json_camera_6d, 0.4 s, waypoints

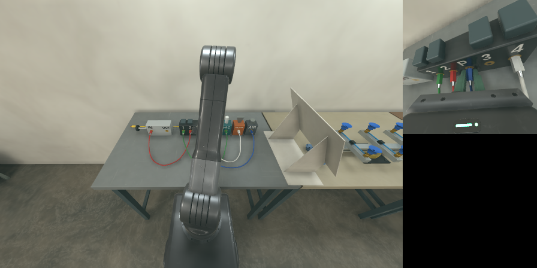R -28 -12 938, -26 -2 97, 93 25 25, 15. Base. Head 0 45. Camera 707, 0 -71 -70
{"arm": {"position": [-0.028, -0.012, 0.938], "rotation": [0.250, -0.967, 0.050, 0.934, 0.254, 0.252], "gripper": 0.015}, "base": [0.000, 0.000, 0.000], "head": [0.001, 0.782]}

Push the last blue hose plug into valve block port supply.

{"arm": {"position": [-0.029, -0.021, 0.945], "rotation": [0.251, -0.967, 0.044, 0.933, 0.254, 0.254], "gripper": 0.000}, "base": [0.000, 0.000, 0.000], "head": [0.001, 0.782]}
